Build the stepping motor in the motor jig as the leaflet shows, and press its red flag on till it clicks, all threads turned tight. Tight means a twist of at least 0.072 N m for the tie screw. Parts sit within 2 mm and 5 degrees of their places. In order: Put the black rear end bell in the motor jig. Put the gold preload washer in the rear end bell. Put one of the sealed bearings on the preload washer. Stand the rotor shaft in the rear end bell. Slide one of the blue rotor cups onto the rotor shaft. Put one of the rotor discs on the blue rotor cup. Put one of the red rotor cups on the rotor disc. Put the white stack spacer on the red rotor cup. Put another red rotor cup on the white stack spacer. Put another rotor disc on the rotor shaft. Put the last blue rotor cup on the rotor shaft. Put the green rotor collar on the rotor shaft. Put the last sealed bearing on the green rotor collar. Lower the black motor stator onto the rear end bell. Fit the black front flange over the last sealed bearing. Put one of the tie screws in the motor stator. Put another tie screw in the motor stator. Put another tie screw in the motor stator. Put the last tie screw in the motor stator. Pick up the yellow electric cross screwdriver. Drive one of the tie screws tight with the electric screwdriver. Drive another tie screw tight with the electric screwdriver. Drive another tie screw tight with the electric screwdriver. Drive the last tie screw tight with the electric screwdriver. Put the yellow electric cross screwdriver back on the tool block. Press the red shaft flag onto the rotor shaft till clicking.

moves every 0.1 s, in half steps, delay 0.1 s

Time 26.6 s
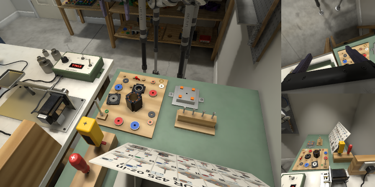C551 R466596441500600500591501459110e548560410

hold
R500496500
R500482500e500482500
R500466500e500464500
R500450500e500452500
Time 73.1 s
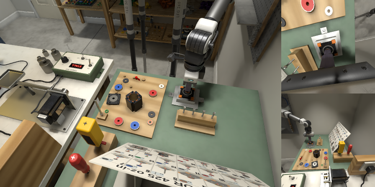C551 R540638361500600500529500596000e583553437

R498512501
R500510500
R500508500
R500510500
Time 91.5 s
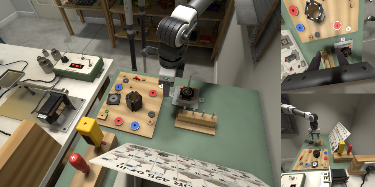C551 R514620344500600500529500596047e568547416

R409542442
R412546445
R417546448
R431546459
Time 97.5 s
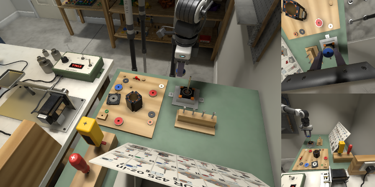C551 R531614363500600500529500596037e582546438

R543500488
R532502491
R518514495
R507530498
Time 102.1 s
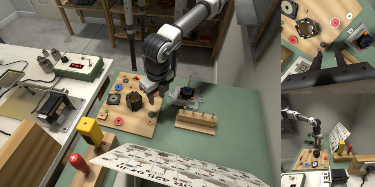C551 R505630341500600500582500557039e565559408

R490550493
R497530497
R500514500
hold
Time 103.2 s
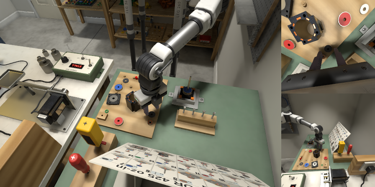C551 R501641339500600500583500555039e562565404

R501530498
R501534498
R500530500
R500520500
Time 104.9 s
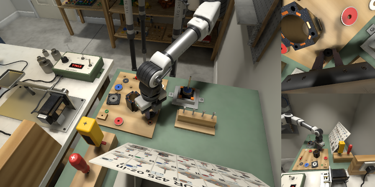C551 R501649339500600500584500555029e561569403

R516454509500492500500
R530440519500482500500
R548426529500472500500
R563422535500464500500
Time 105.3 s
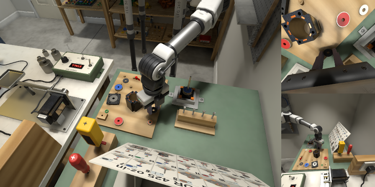C551 R504641340500600500580500560029e564564407

R570422539500460500500
R573426542500458500500
R576430546500456500500
R579436544500456500500
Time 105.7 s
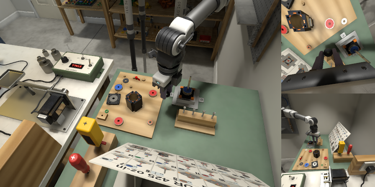C551 R518625348500600500561500579029e573555419

R577444544502456501500
R573456542502460501500
R560478537500472500500
R548500529500486500500
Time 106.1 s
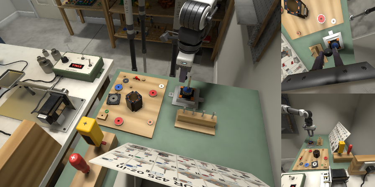C551 R533613357500600500535500594029e580547435

R527516514
R511520505
R502514501
hold
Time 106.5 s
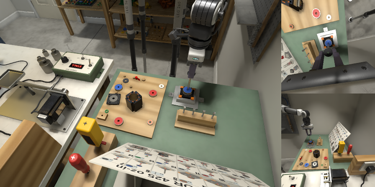C551 R540615361500600500529500596029e583547440

hold
hold
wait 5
R500510500
R500522500
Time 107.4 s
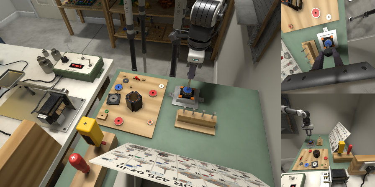C551 R540616361500600500529500596029e583548440

R500538500
R500548500
R500562500
R498572501
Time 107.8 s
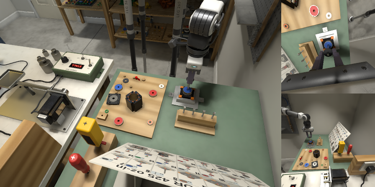C551 R540624361500600500529500596029e584551440

R500566500
R500552500
R500534500
R500524500
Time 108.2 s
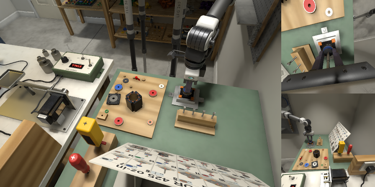C551 R540636361500600500529500596029e584557438

hold
R500504500
hold
hold
R500500500
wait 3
R500500500500500500510
R500500500500500500508
hold
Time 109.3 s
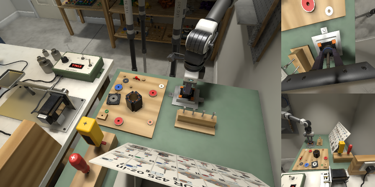C551 R540638361500600500529500596029e585559437

hold
hold
hold
hold
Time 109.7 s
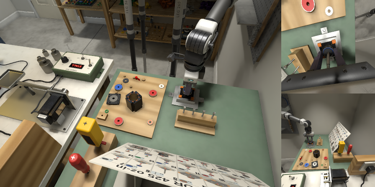C551 R540638361500600500529500596037e585559437

hold
R500490500
R500474500
R500448500
R499426502
R500414500
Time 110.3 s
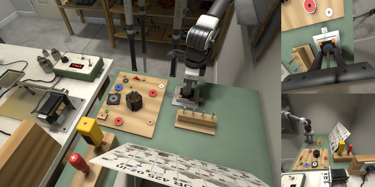C551 R540633361500600500529500596037e584556438

R496416501500500500510
R485434502
R470460504
R442496506
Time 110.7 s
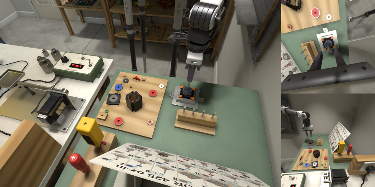C551 R539617361500600499529501596037e583548440

R419526507
R407548510
R405558510
R407564510
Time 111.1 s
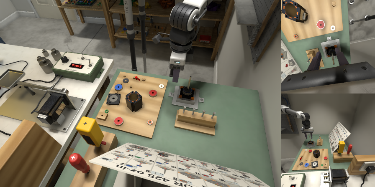C551 R524620362500600500529500596047e580548433

R414568510
R433564509
R450556506
R472540502
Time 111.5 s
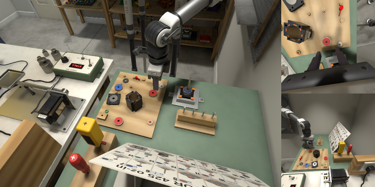C551 R507633365500600500529500596047e575553422

R489528501
R500514500
R500506500
R500500500
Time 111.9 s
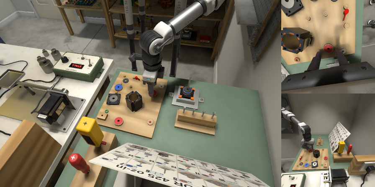C551 R503640365500600500529500596047e573556419

hold
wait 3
R500508500
R502518501
R502530501
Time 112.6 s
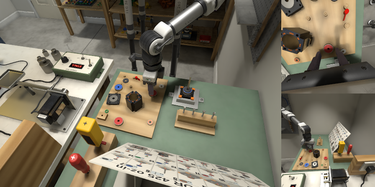C551 R503640365500600500529500596047e573557419

R502534501
R500530500
R500520500
R500510500
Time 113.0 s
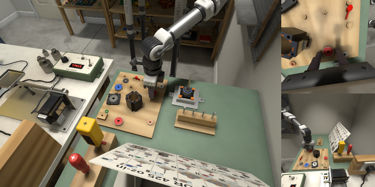C551 R504646365500600500529500596047e573560418

hold
hold
R500500500500500500486
hold
hold
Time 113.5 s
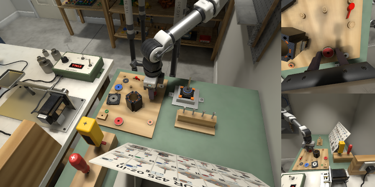C551 R504648365500600500529500596047e573561417

hold
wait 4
R500488500
R502472501
R509444498
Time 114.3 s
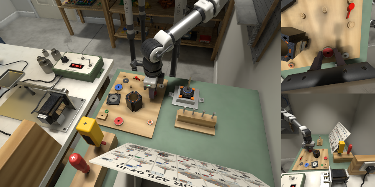C551 R504647365500600500529500596037e573560417

R520422497
R539408495
R558406494
R578414492
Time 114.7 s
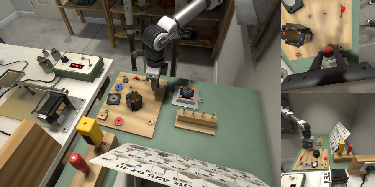C551 R506635365500600500529500596037e575552423

R589424489
R595438489
R595448489
R586468490
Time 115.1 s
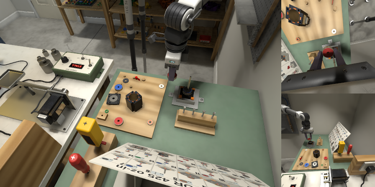C551 R525617363499600500529500596037e580546435

R569484491
R543504494
R520514497
hold
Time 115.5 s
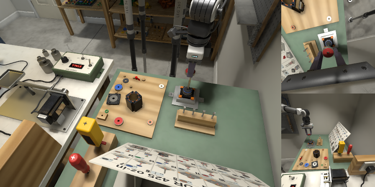C551 R539612361500600500529500596037e583546441

hold
R500500500
hold
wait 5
R500508500
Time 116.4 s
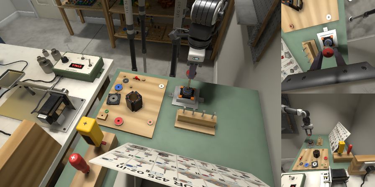C551 R540614361500600500529500596037e583547441

R500520500
R500534500
R500546500
R500560500
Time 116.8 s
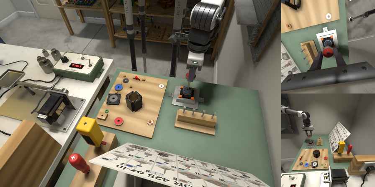C551 R540619361500600500529500596037e583548440

R500568500
R500562500
R500548500
R500532500
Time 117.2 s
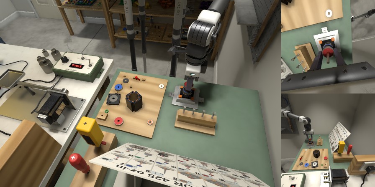C551 R540632361500600500529500596037e584555439

R500520500
R500510500
hold
hold
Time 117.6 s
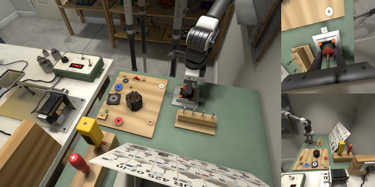C551 R540636360500600500529500596037e584557438

R500502500500500500510
R500502500500500500508
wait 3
R500500500
hold
hold
R500490500
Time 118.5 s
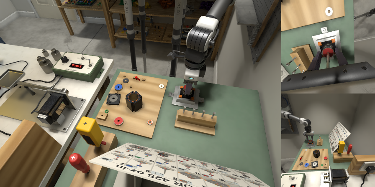C551 R540636361500600500529500596045e584557438

R500476500
R500452500
R500432500
R500418500
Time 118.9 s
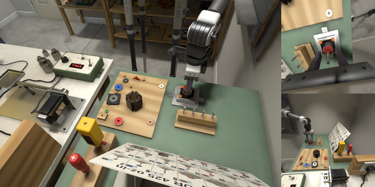C551 R540629361500600500529500596045e584555439

R498418501502500501488
R485436508
R472462517
R452500528
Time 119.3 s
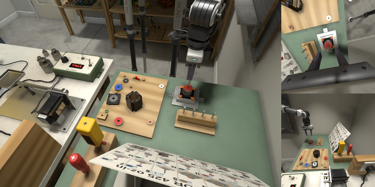C551 R538615362500600500529500596039e583547440

R437530538
R429554542
R429566542500500500500
R435574537
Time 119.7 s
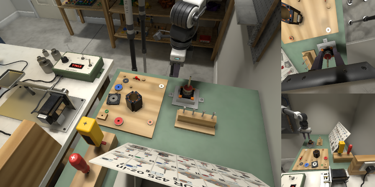C551 R526621369500600500529500596033e582547439

R444576534
R457570525
R472560517
R485542508
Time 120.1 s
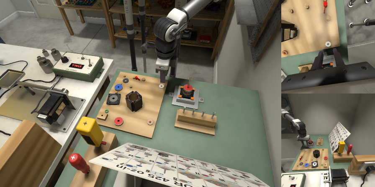C551 R515636375500600500529500596033e581552434

R495526503
R500512500
hold
hold
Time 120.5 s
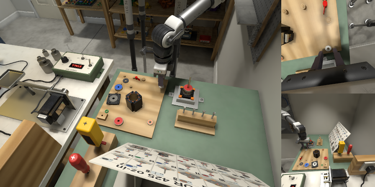C551 R514641376500600500529500596033e581555432

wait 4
R500510500
R500520500
R500530500
R500534500
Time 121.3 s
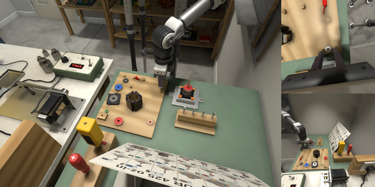C551 R514643376500600500529500596033e581556431

R499530502
R500520500
R500510500
hold
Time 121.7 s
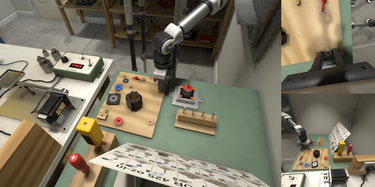C551 R514648376500600500529500596033e581559430

R500502500500500500486
hold
hold
hold
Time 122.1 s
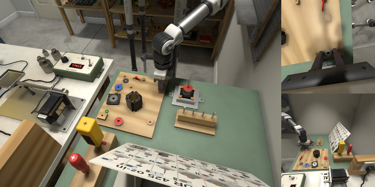C551 R514649376500600500529500596025e581560430

hold
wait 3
R502490501
R502476499
R507450496e502478513
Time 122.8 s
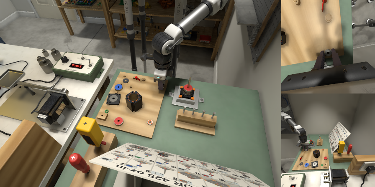C551 R514649376500600500529500596023e581559430

R513428491e506468523
R530412484
R543408475
R556410466
